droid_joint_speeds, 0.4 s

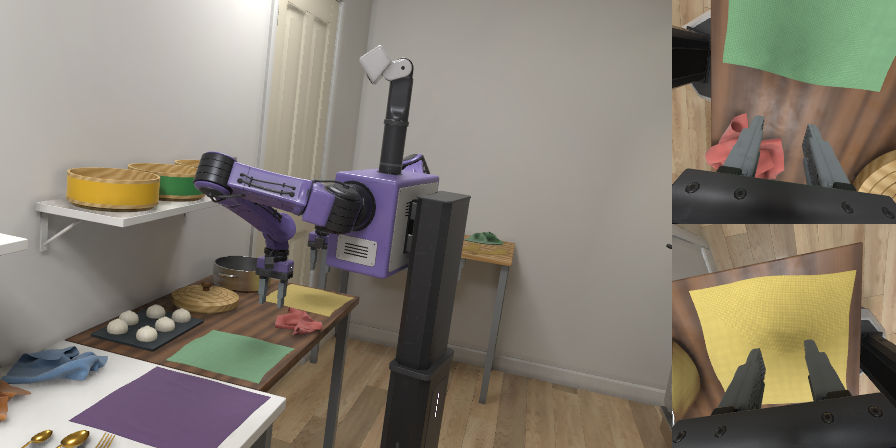R joints 134 70 20 121 -72 -71 -38, 400 -345 906, 0 -1 -100, -99 -17 0, 45. L joints 105 33 55 131 -78 -73 36, 319 92 905, 0 1 -100, 99 17 0, 44. Torso joints 812. Base. Camera -567 1549 1457, 43 -88 -18, -88 -45 11

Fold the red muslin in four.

[-0.31, -0.47, 0.22, 0.33, -0.27, 0.27, 0.71, 0.49, -0.09, -0.15, -0.01, 0.01, -0.14, 0.05, 0.19, 0.50, 0.001, 0.000, 0.000, 0.000]
